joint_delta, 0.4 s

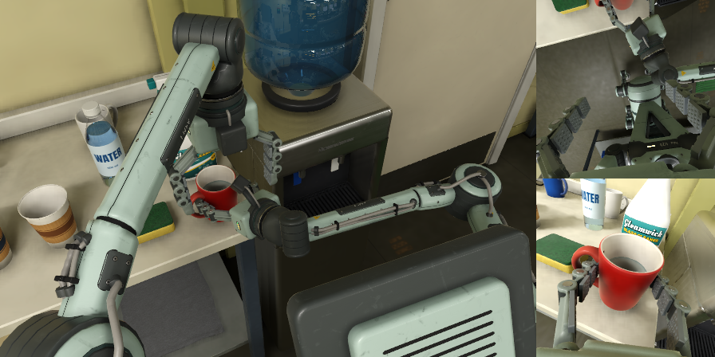R joints 94 25 -87 111 27 -73 -100, 670 50 912, 91 24 -34, 26 -97 0, 77. L joints 157 15 -127 72 -29 104 -138, 475 82 1112, 0 0 -100, 0 -100 0, 116. Torso joints 193. Camera 40 210 1587, 65 -28 -71, -43 -90 -3

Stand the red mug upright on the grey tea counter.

R498500499501497500502487 L500500500501500500500500
